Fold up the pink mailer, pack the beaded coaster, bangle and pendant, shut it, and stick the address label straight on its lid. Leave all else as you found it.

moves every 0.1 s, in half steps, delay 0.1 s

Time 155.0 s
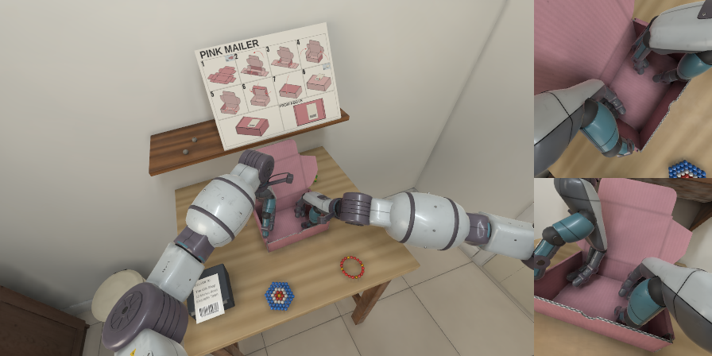C545 R511684380462592500471488595023t524539652i530583654m507582652e649640316 L480676367490574434493433426059t521484653i530403655m506406653e425623286

hold
Lt502496500m497499501
L487518496t502495500
Ri500499500 L487524496m497498502
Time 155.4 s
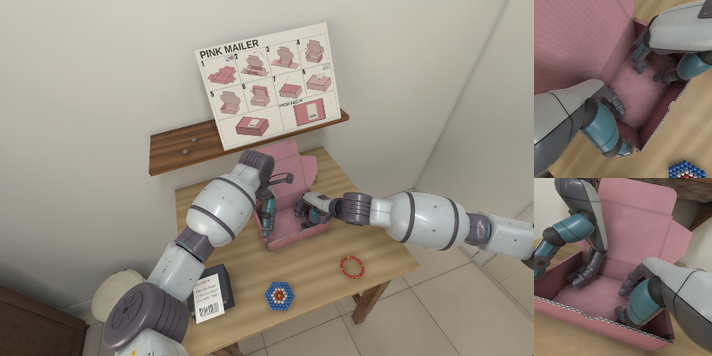C545 R511684380462592500471488595023t524539652i530584654m507582652e649640316 L480677367490574434493433426059t520484653i530403655m506406654e425623286

Rt497495501 L485530496t502494500m497497502
L485534496m497496502
Rt497494501 L485538494t502492500m497495502
L483544495t503490500m497494502
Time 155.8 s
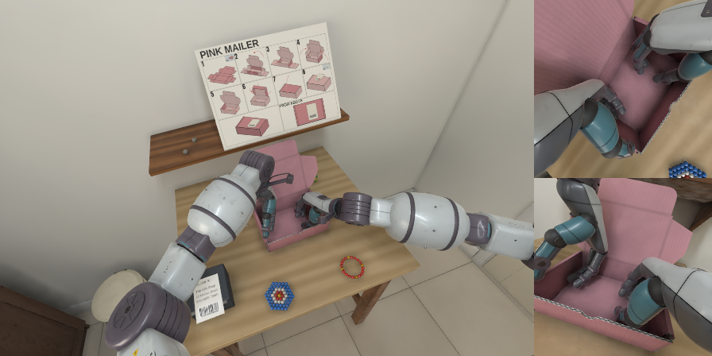C545 R511684380462592500471488595023t524539652i530583654m507582652e649640316 L481678367490574433493432427061t520487653i530403655m506407654e426624286

Ri500501500 L483544493t503487500m497493502
Lt502491501i500502500m499499501
Lt501489500i500504499m500501500
Lt501489500
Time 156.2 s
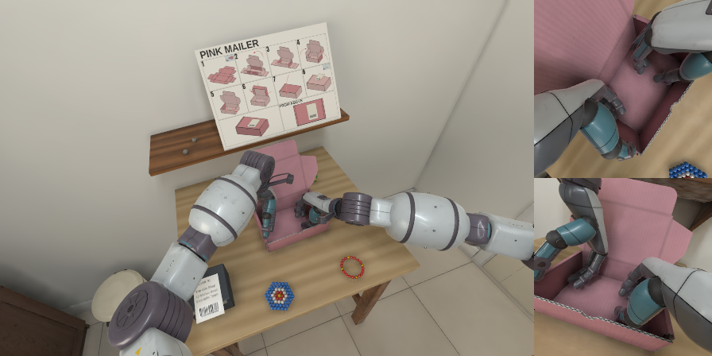C545 R511684380462592500471488595023t524539652i530583654m507582652e649640317 L480678367489573433493432427065t520491653i530404655m506407654e427624287

Rt497493501
Li500501500e478496487
Le470472493
Le469458495
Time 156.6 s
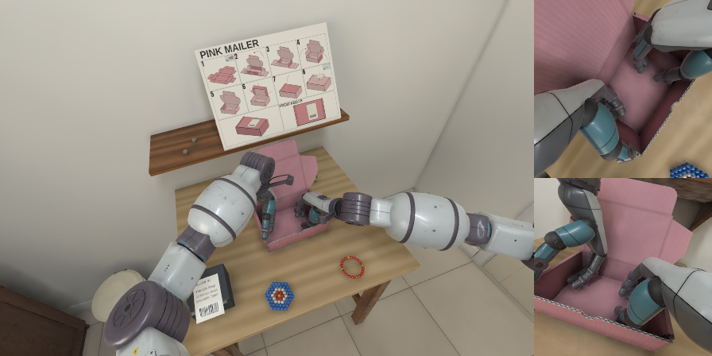C545 R511684380462592500471488595023t524539652i530584654m507582652e649640317 L480679367489573433493432427066t520494652i530407654m507407653e426623287

Le471452494
Le473450496
L487534494e475448496
Le479452497
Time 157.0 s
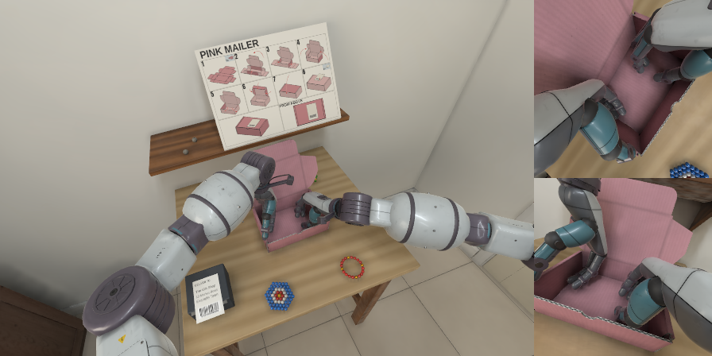C545 R511684380462592500471488595023t524539652i530584654m507582652e649640317 L480679367489573433494432427066t520494652i530407654m507407653e423611289

Le484450501
L487534494502496500500e484448499
Le488450498
hold
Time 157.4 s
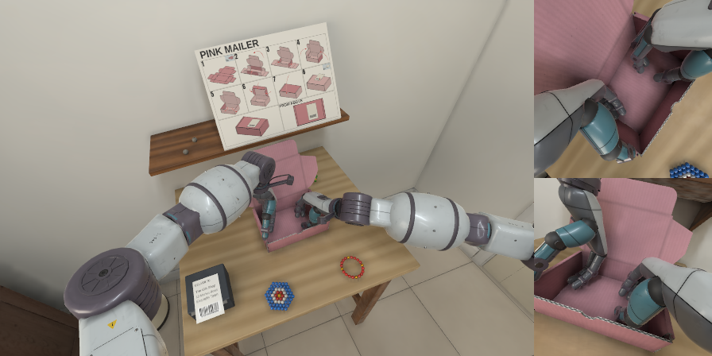C545 R511684380462592500471488595023t524539652i530584654m507582652e649640317 L480679367489573433494432427066t519494652i530407654m507407653e422598291

L485534494
hold
hold
L491506497504496501500e482488489
L498480500508496501500e478474487
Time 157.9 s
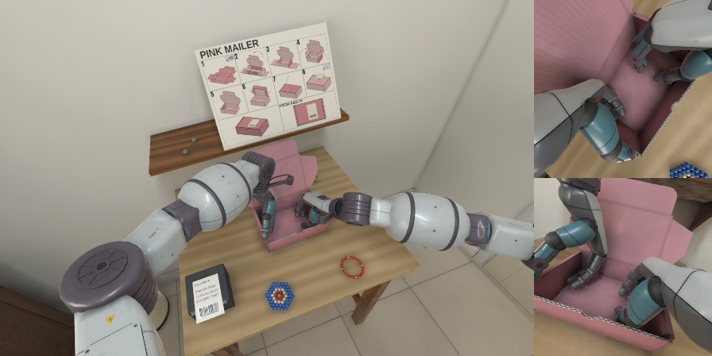C545 R511684380462592500471488595023t525539652i530584654m507582652e649640316 L480679367489573433494432427066t519494652i530407654m507407653e422594292

L503458504514494502500t502488501i500498501m499500500e473464484
Rt497495501i500499500 L505444505519494503500t502496501i500495501m499498500
R503546495t497496501 L498448500529494506500t501504500i500492500m499494500
Ri500498500m499501502 L491462493541492506500t500501500i500497500m500498500
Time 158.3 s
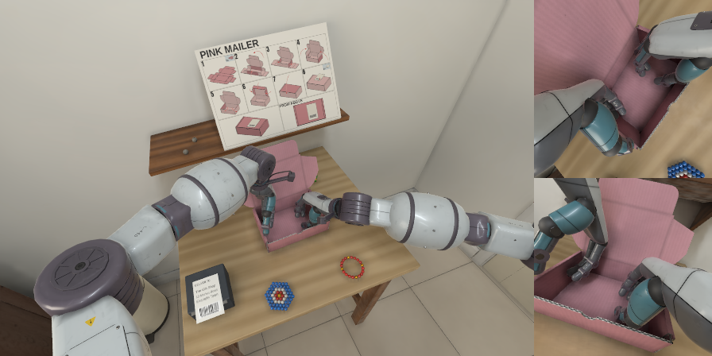C545 R511684380462592500471488595024t524539652i530583654m507582652e649640316 L481671367490578439497438421056t521481653i530405655m506405654e418587289

Ri500499500 L484466490547492505500t500503500i500496500m500497500
L480468491547492505500t500503500i500497500m500497500e438470439
R503546495t497495501i500501500m499502502 L473468494545494501500e437478433
Rt497494501 L463472498541498493500t500499500i500501500m499500500e433496423
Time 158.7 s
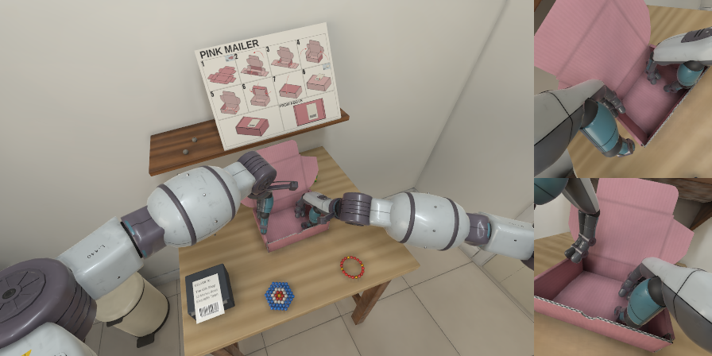C545 R511684380462592500471488595023t524539652i530582654m506582652e649640316 L478663366489594467503467406065t521485653i530399655m506399655e405580278

L432474507533506481500t500499500i500501500m500502500e422514401
Ri500501500 L405474515527514467500t500498500e417522382
L390476519524516462500i500501500e424528378
L393478525523512464500t500494500i500504500m500502500e443530398
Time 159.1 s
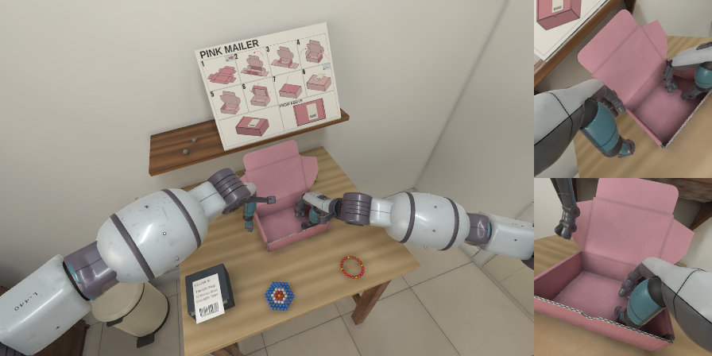C545 R511684380462592500471488595023t524539652i530583654m506582652e649640316 L466656368500600493497493400065t521485653i530399655m506399655e390581258

L420482547519492477500t500499500i500501500e474520449
L454492570510468488500t500497500i500504500m500505500e503512506
L479498582506454497500t500496500i500505500m500505500e523506545
L485498583504452501500m500505500e531506558
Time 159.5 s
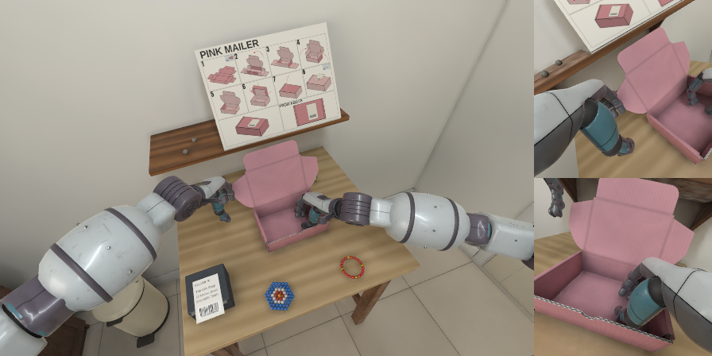C545 R511684380462592500471488595023t524539652i530583654m506582652e649640316 L450651376517598507502506400060t521482653i530402655m506402655e384585247

L499498571504460501500t500496500i500505500m500505500e534506559
L517502558502472502500t500496500i500505500m500505500e533506556
L541506544500484502500t500496500m500504500e532504550
L556506532500494502500t500496500i500504500m500504500e532502546
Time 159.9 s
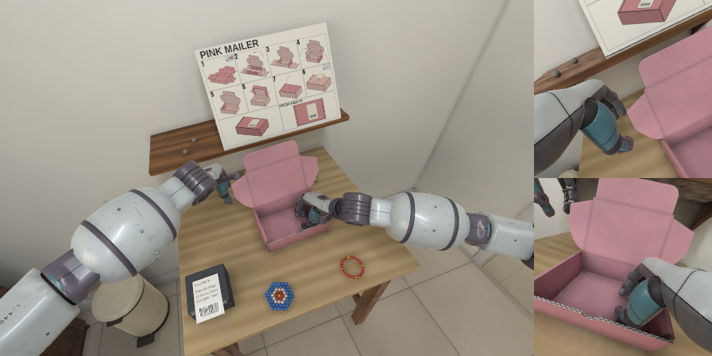C545 R511684380462592500471488595023t524539652i530583654m506582652e649640316 L449650390515598513530508405048t522477653i530409655m506409655e390586258

L559500513502498502500t500496500i500503500e521500529
L550496494505500503500t500495499i500504499m500502499
L541488477509500503500t500488498i500509499m500505499
L537482468511500504500t500499500i500503500m500503500
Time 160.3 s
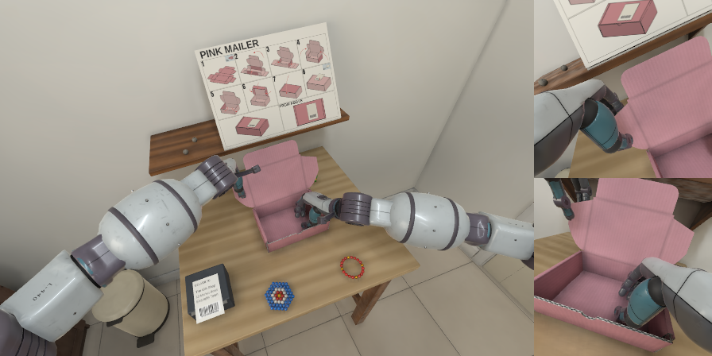C545 R511684380462592500471488595023t524539652i530583654m506582652e649640316 L460649393513598516532511406039t522472653i530413655m506412655e394586265

L536478470511500504500t500498501i500499501m500504501
L537474478511500504500t500501500i500499500m500499500e495492495
L537468488513500504500t501492498i500506498m500501499e498490498
L538464494515500506500t501490497i500508497m500502498e505492507
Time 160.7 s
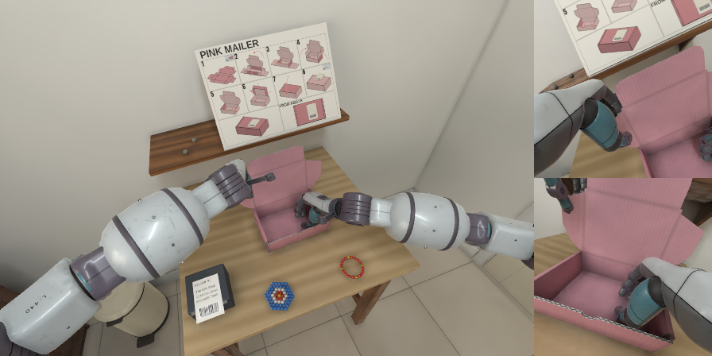C545 R511684380462592500471488595023t524539652i530583654m506582652e649640316 L468643386510596524532520407032t522468653i530415655m506416655e393586262

L539460502515502506500t501485496i500511497m500504498e508490511
Rt497495501i500499500 L541462506511502504500t500490497m500503499
L538462508509500503500t500493498
L538466508507500503500t500499500i500502500
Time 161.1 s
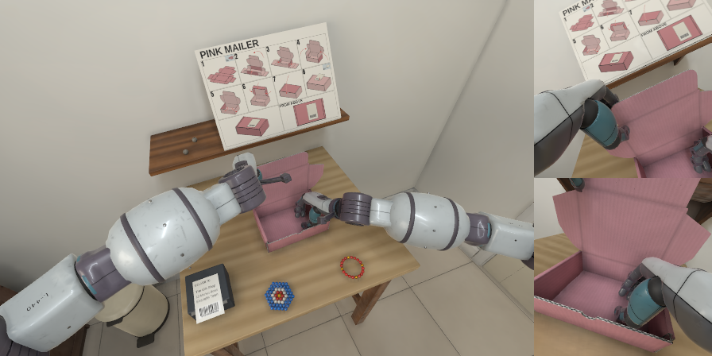C545 R511684380462592500471488595023t524539652i530583654m506582652e649640316 L476634385507594534530531410011t523454649i530425652m506419652e394584264

L536470509t500499500i500502500m500501500
Rt497494501i500501500 L532474509t500497499i500503499e515482520
L519488507t501492498i500508498m500506499e510486513
L507498507500500500500t501492498m500506499
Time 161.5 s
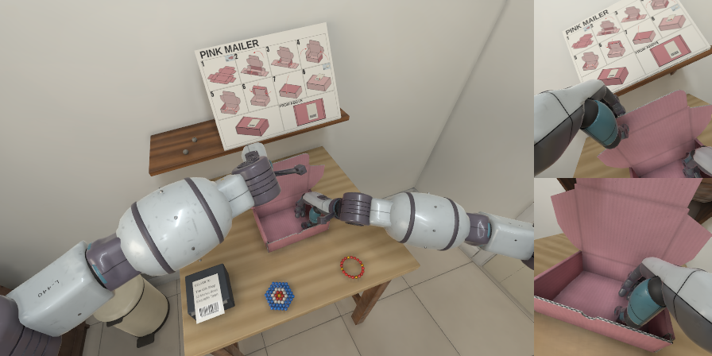C545 R511684380462592500471488595023t524539652i530583654m506582652e649640316 L483626386506593537530534411008t523451649i530427652m506420652e397582269

Li500506499
Lt501493498i500508498m500504500
Rt497495501i500499500 Lm500503500
Lt501492498i500509498m500503500
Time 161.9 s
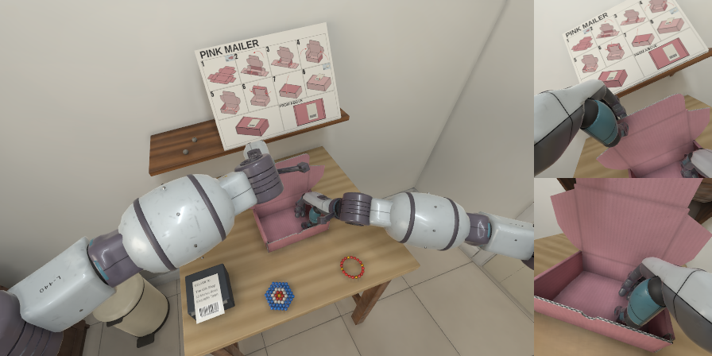C545 R511684380462592500471488595023t524539652i530584654m506582652e649640316 L484625386506592538530534411000t523448648i530429652m506426652e398581269

L501506506t501491497i499510497m500503500
Lt501490497m500503500
Rt497494501 Li499511496
Ri500501500 Lt501489496m500503499
L501508506i500512496
Lt501488496m500503499
hold
Li500512496
Ri500499500
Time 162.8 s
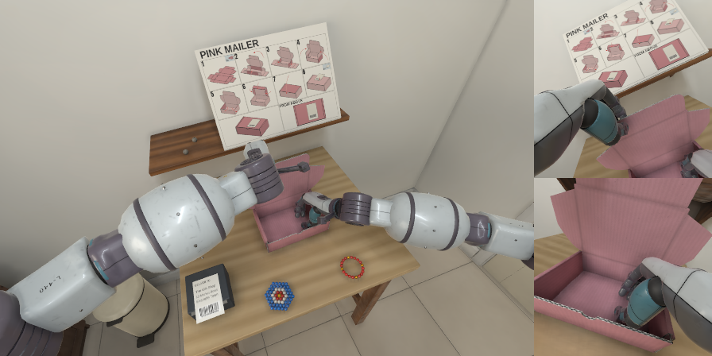C545 R511684380462592500471488595023t524539652i530583654m506582652e649640316 L484625386506592538530535411000t523448650i529430653m506429653e398581269

Rt497495501
Lt501487495i500513495m500504499
hold
Rt497494501
Ri500501500 L501510506507500503500
L502512502522500509500
L504514497532500511500
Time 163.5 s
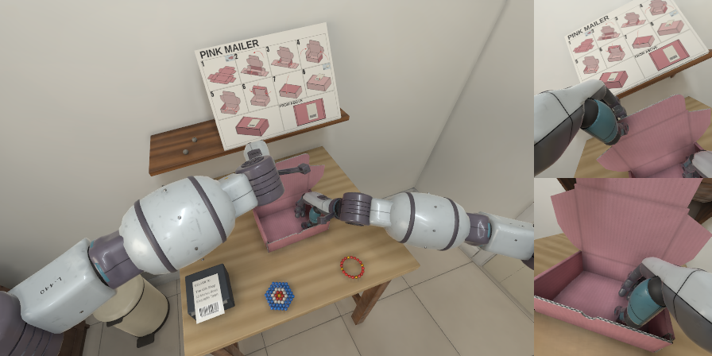C545 R511684380462592500471488595023t524539652i530583654m506582652e649640316 L484625386504591542530539413000t523448650i530430654m506430653e398581269

L504516497538500512500e494542491
L504516499539500514500e497540494
Ri500499500 L504516499539500514500i499515494e499546494
Rt497495501 L504518499538500512500e501554494
